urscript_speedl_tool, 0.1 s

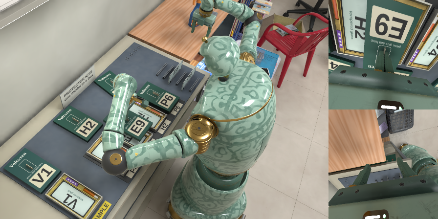R 293 925 1268, 0 100 0, 87 0 -49, 75. L -65 1003 733, -1 100 0, -49 0 -87, 1. Base. Camera 1898, 8 78 62, 99 -11 0

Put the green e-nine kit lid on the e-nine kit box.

speedl(in_tool([0.000, 0.000, 0.000, 0.00, 0.00, 0.00]), a=5) # right
rq_move(82) # right
speedl(in_tool([0.063, 0.067, 0.017, -0.15, 0.14, 0.01]), a=5) # left
rq_move(254) # left
set_base([0.000, 0.000, 0.00])
